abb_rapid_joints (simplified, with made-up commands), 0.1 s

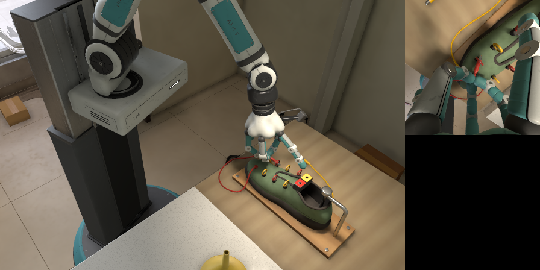R joints -15 19 127 -22 24 146, 516 87 90, 24 -9 -97, -37 -93 0, 0, tips 0 -7 135, 102 -33 138, 7 4 136, -5 5 135, -102 -33 138. Torso joints 736. Base. Camera 730 -590 825, -39 61 -69, 84 54 0
MoveAbsJ [-15.3,18.6,126.9,-21.5,24.1,145.7], v10, fine, tool0;
g_MoveTo 0.0;
Set_thumb [0.0,-6.9,135.0];
Set_index [102.0,-33.1,137.9];
Set_middle [6.9,4.2,135.5];
Set_ring [-5.3,5.0,135.4];
Set_little [-102.0,-33.0,138.1];
Set_torso [735.5];
Set_base [0.0,0.0,0.0];

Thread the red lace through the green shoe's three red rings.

MoveAbsJ [-15.1,19.8,125.5,-21.4,24.1,145.4], v60, fine, tool0;
g_MoveTo 0.1;
Set_thumb [0.0,-2.0,131.1];
Set_index [101.9,-33.0,138.0];
Set_middle [1.9,2.5,133.1];
Set_ring [-1.1,1.7,131.9];
Set_little [-101.7,-32.8,138.3];
Set_base [-0.1,0.0,0.0];
